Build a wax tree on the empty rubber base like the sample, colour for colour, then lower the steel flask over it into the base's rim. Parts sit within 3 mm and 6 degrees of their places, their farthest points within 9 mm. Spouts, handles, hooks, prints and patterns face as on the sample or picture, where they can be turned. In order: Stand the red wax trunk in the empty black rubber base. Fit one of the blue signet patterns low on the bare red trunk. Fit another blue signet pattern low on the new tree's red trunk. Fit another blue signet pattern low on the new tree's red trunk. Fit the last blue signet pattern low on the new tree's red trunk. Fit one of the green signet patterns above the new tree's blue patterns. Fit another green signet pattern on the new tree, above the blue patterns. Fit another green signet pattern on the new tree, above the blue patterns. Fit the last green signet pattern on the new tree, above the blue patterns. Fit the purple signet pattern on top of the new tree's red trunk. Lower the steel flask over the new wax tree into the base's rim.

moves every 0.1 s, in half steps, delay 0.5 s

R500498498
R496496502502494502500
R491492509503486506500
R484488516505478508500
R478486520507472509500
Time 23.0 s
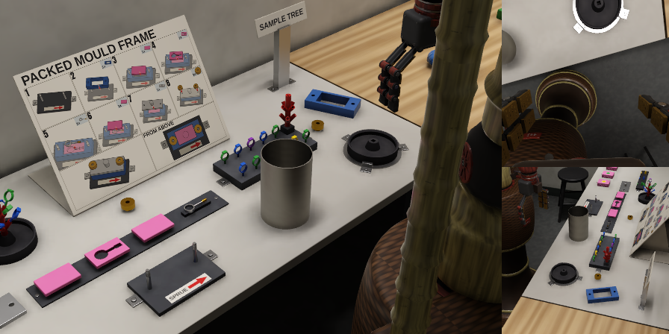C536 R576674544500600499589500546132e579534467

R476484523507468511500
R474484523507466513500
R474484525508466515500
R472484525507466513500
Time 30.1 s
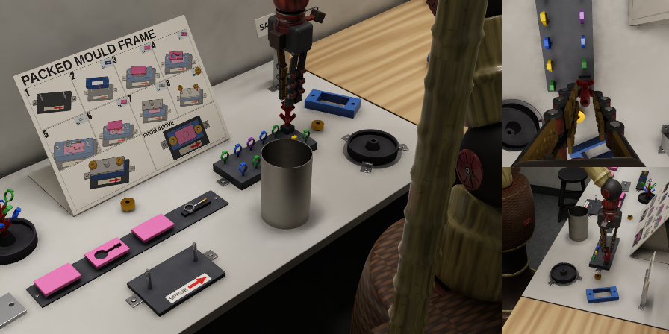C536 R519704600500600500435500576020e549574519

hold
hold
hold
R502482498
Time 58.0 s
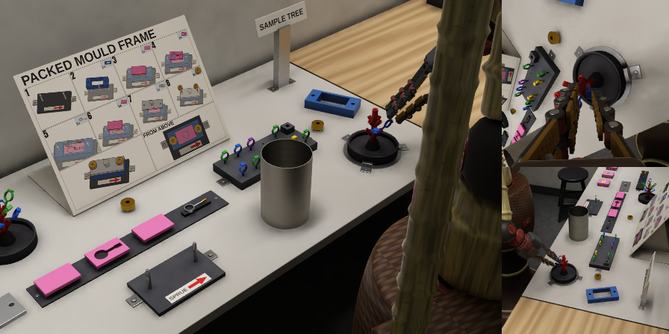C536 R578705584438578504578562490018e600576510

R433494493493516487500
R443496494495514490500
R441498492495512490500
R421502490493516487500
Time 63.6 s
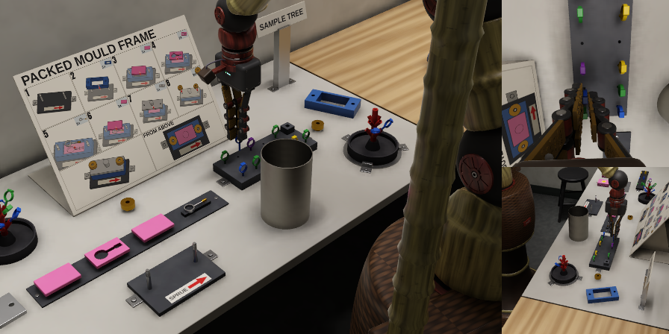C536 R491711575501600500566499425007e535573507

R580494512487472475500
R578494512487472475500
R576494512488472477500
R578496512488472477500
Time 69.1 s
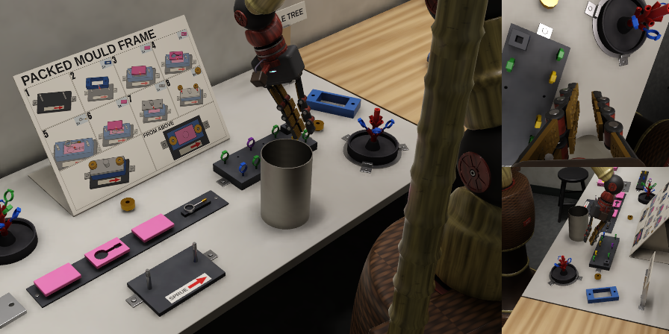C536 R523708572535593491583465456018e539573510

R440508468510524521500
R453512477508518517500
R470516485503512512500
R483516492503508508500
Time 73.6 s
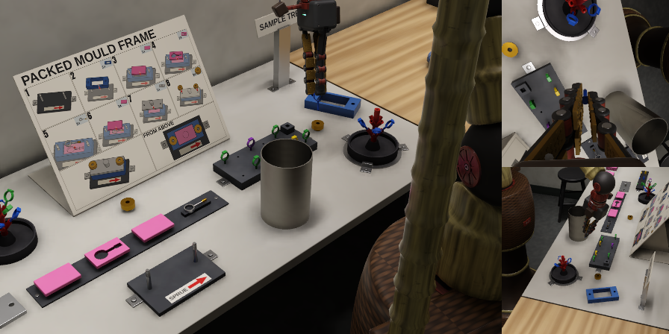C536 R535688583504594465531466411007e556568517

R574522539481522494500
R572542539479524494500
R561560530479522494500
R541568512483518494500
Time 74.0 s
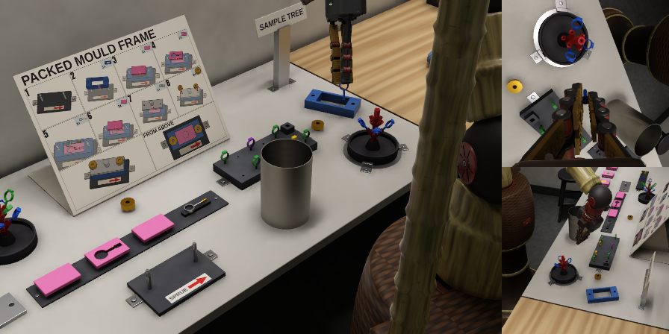C536 R549687591502589455520456413007e563576527

R522564500487514495500
R509548491494508497500
R505534485498504498500
R501514490
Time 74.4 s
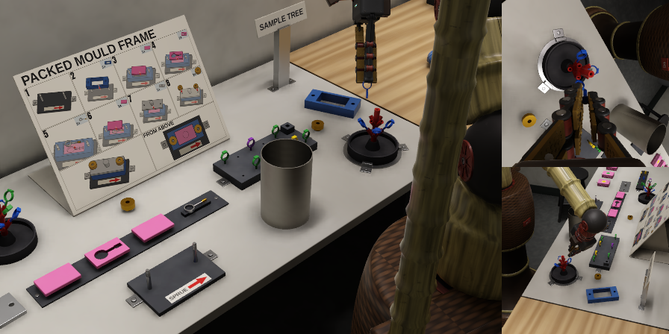C536 R563693599498582443504443418007e571594539

hold
hold
hold
hold
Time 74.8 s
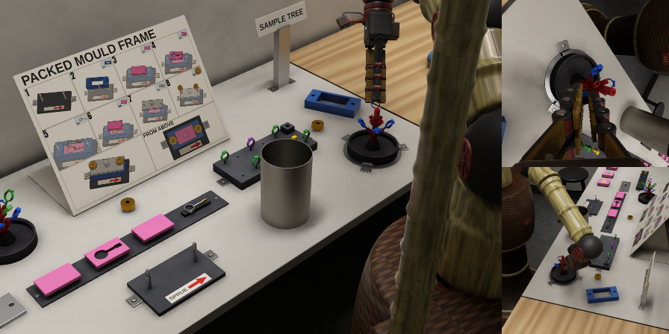C536 R568706600495577436495436423007e575612545

R497496494
R495496492
hold
hold
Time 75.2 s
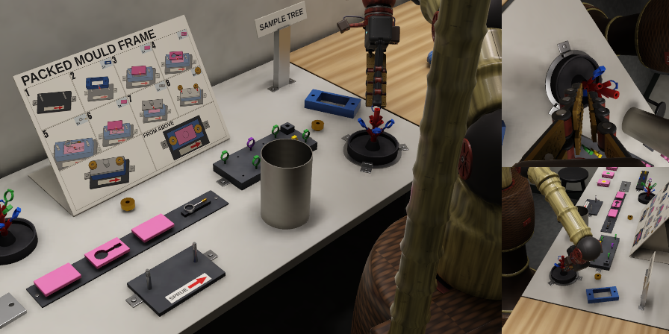C536 R568707600495577437495436423007e576613545

hold
R499498494
R497500492498502498500
R497502488
R497504488500500500500
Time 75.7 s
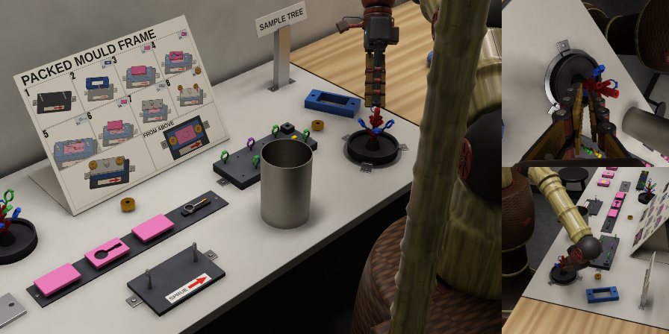C536 R568707599495577437495437423007e575612545

R499506486
R498508484
R498510484
R496510484
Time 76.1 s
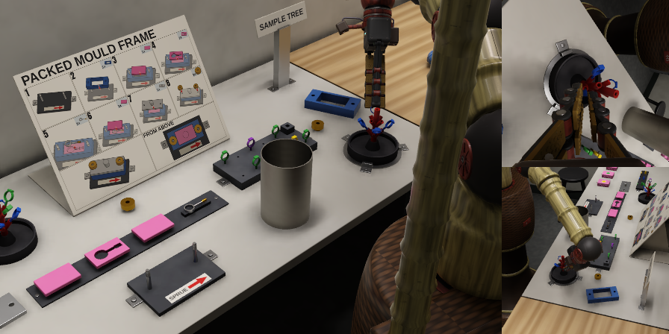C536 R568708599495577436494436424007e575613545

R499508488
hold
hold
R499500494
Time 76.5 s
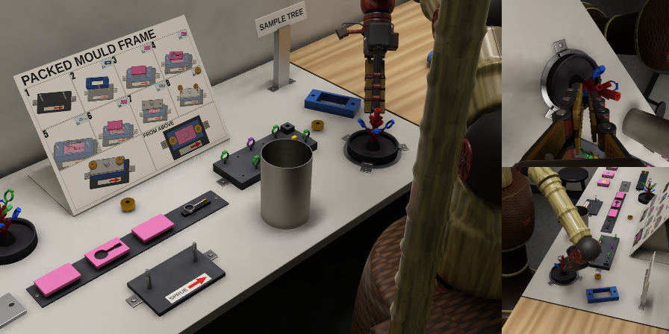C536 R567710597495577436494436423007e575612545

R500498496500500500511
hold
hold
R500496496
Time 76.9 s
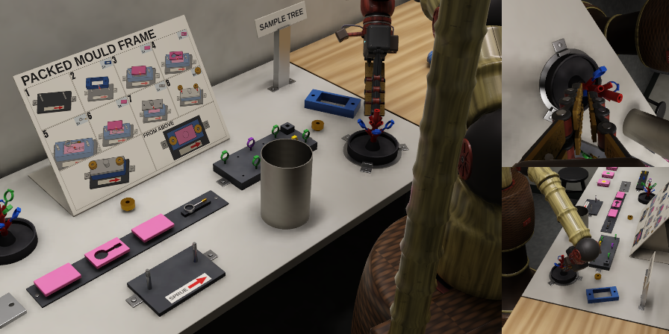C536 R567711596495577436494436423007e575611544

hold
hold
R498494498
R498486504502498500500
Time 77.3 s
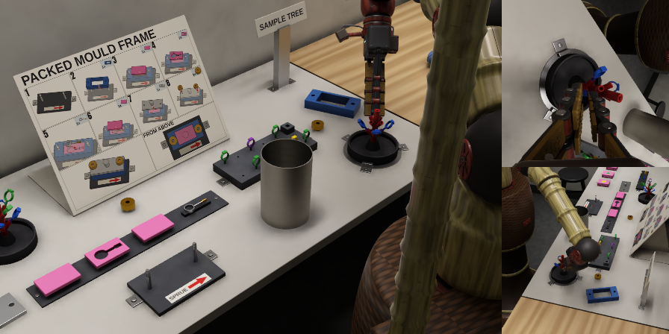C536 R567711596495577436494436424009e575612545

R497478510
R489474511506494501500
R479480506510488503500
R468484499517482504500
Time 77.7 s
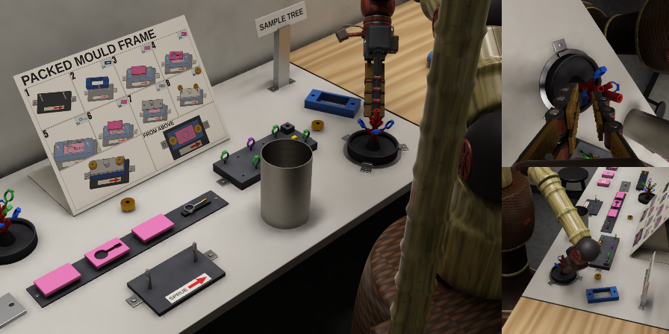C536 R567711596495577436494436424018e575611544

R459494490521476506500
R452496485525474508500
R450500483527472507500
R450500485527472507500
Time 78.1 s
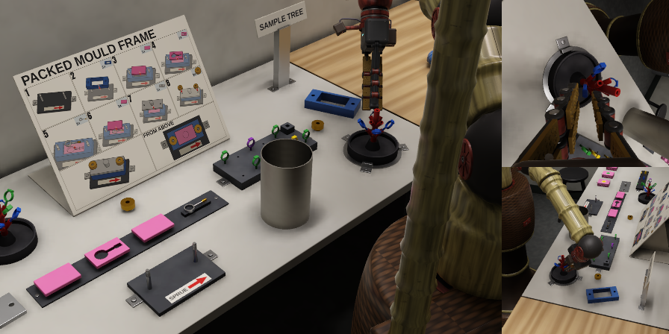C536 R566708599496579438497438421018e574610544

R450502485525472508500
R450502485525472508500
R450502483525472508500
R450500483525472508500
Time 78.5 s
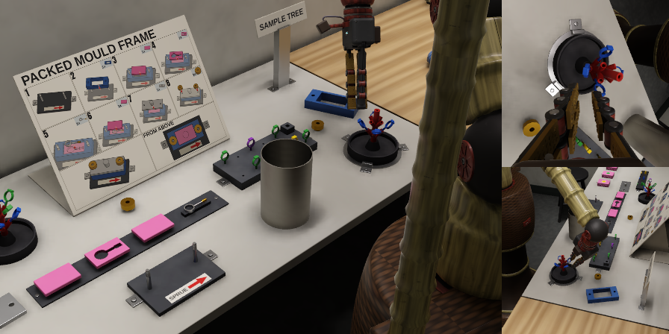C536 R557707597502587451515451414018e568598539

R450502483525474508500
R448502485525474509500
R452502485525474508500
R458506486521476506500
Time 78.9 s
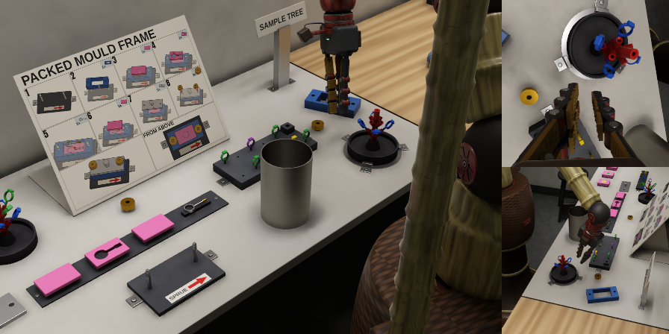C536 R546708594505595469536469412018e561585530

R467512489517482506500
R479514494511488505500
R489514495506492503500
R496508496
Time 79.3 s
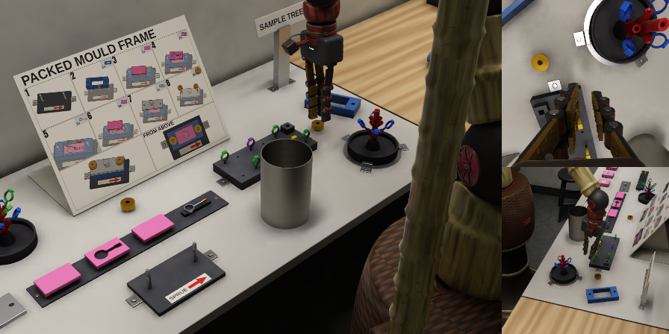C536 R535710590504599488554488417018e557576520

hold
hold
hold
hold
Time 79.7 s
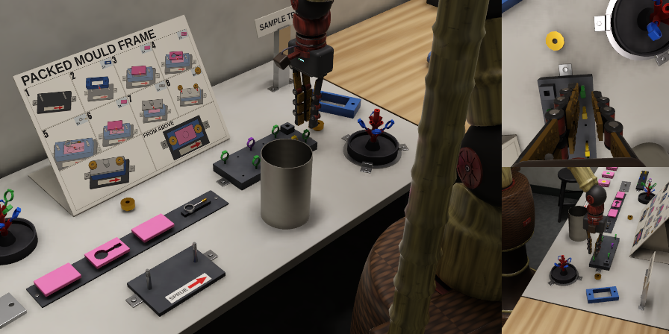C536 R529713589501600499564498423018e554572515

hold
R502498500
R504498500
hold
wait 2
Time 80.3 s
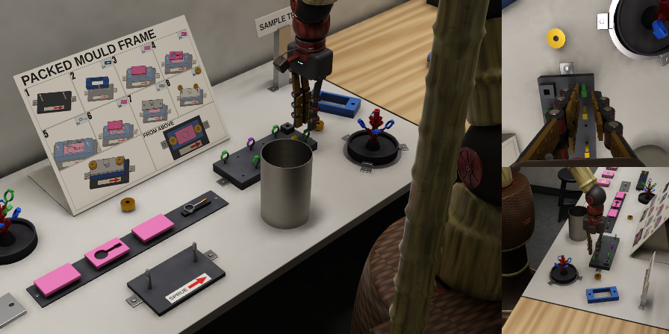C536 R529714588501600499565499424018e554572515

R500504500
R498512500
R498516500502500502500
R500516498502500502492
R502512498
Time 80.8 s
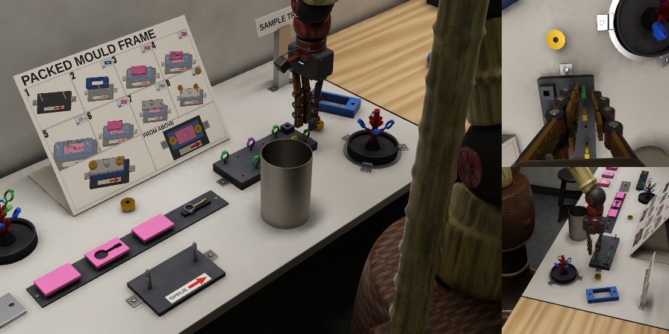C536 R529714589500600499565499424018e554573515

R502506498
R500500500
hold
R500496498500500500484
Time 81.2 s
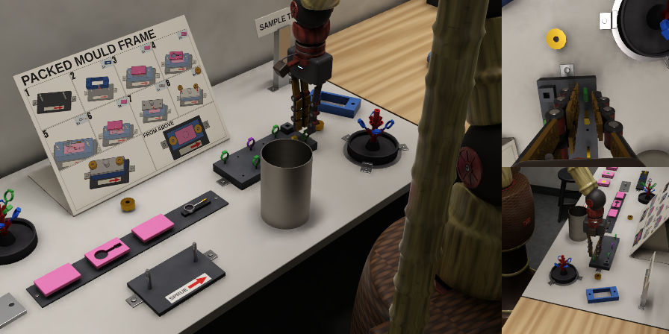C536 R529717589500600500565500424018e553574516

hold
hold
R502498498
hold
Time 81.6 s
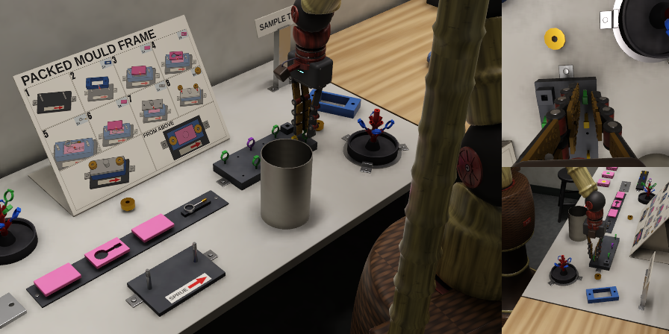C536 R529719589500600500565500424013e553576517

hold
hold
R502480498
R502464498
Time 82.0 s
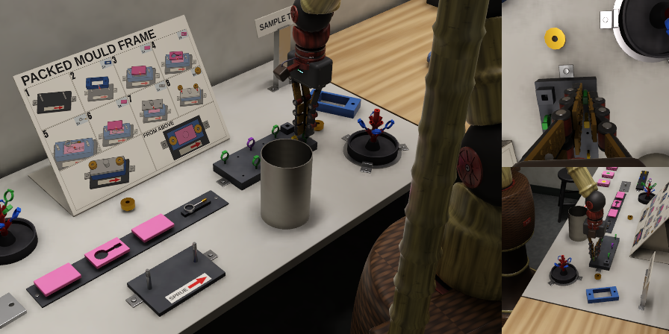C536 R529719589500600500565500424007e553576517

R502450498500498498500
R506450495500494496500
R509456493499486494500
R513466491499480490500
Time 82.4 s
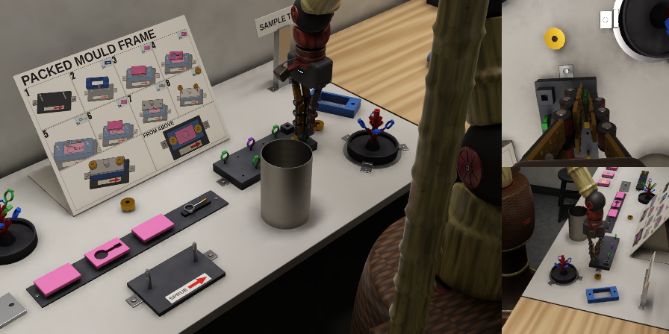C536 R529719589500600500565500424007e553576517

R517478488499474486500
R519484488498468484500
R521488486498466484500
R520488484498466482500
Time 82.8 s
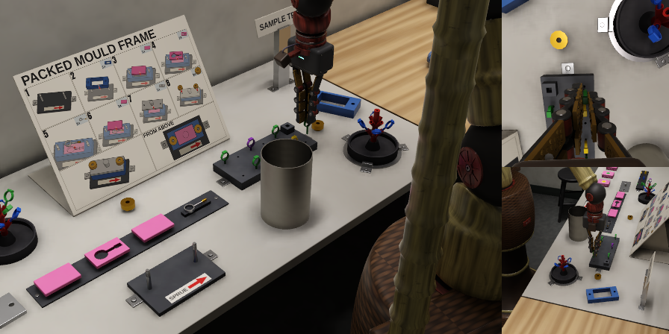C536 R529709589501600500567499426007e554570513

R522488484498464482500
R523488486498464482500
R523490486498466484500
R521490486498466484500
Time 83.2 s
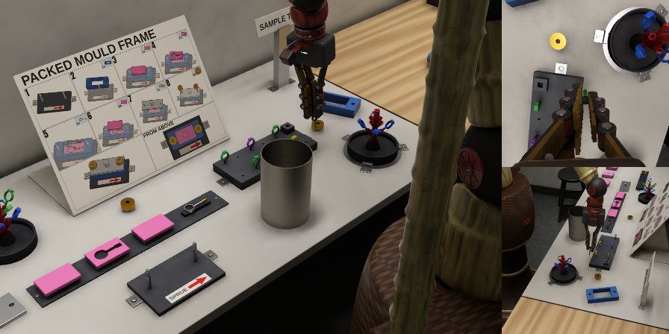C536 R533705586511599501581492442007e553567511

R521488486500464482500
R521488486500464482500
R523490486498466482500
R523488486498466484500
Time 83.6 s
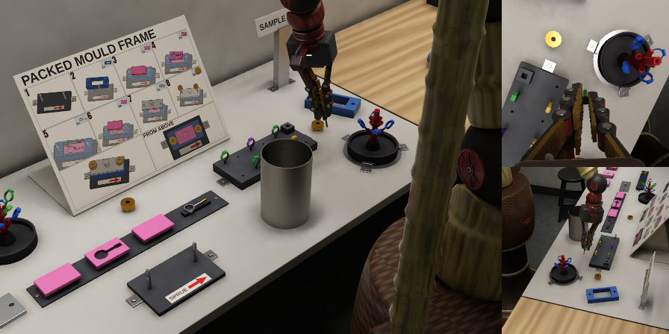C536 R537703584523597504592480465007e552565508

R521488488498464484500
R521488486498464482500
R523488486500466482500
R523490486500466484500
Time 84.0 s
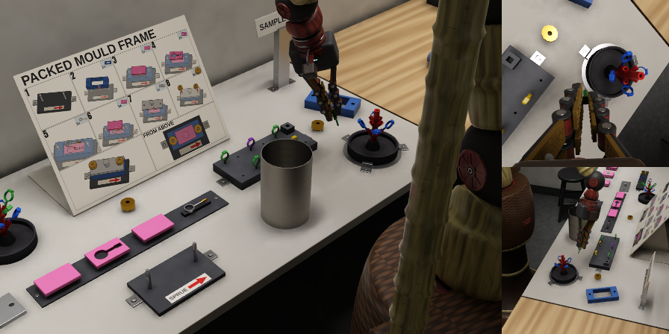C536 R542702581533594512594468490007e550563504

R521490488498466484500
R521490488498466482500
R521490488498466482500
R521490488498466484500
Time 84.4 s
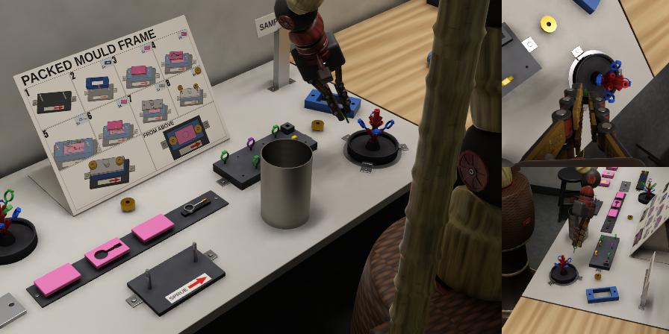C536 R546700578540589520589457515007e550561500

R521496492499472488500
R522502496501478490500
R518510502499488494500
R514512503500494496500
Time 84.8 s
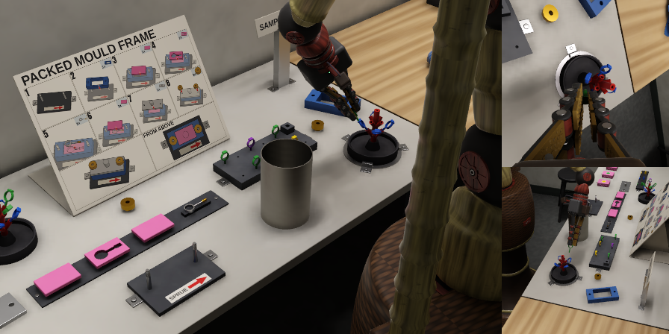C536 R550698576544584531576447537007e550559495

R508508503
Re506514495
hold
Re504508496
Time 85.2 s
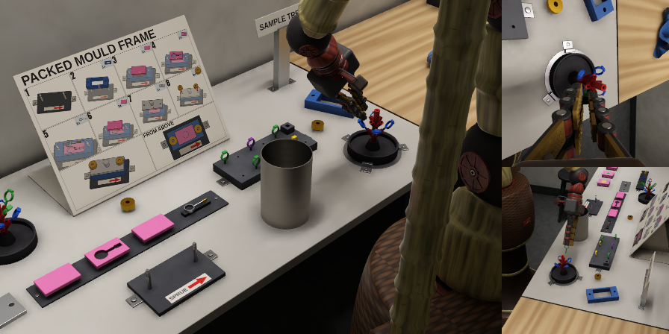C536 R554698575544581539563441551007e552558492

R504496498
hold
hold
hold
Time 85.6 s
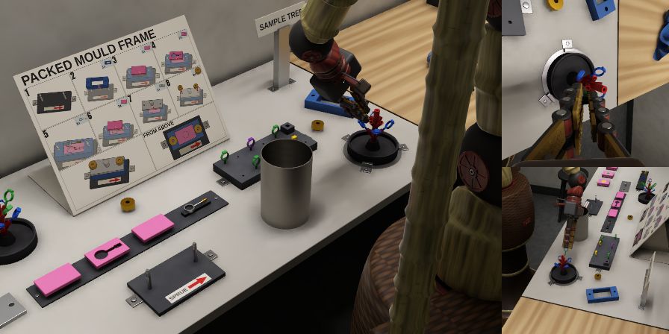C536 R556700576545580539561440552007e552559492

R504500502
R507502505500498500500
R509504505
R509506505
R509510505
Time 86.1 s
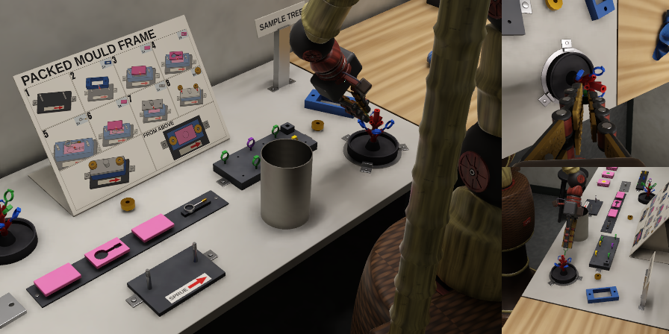C536 R556700576545580539561440552007e553560492

R509512507
R511512507
R511510505
R508506503
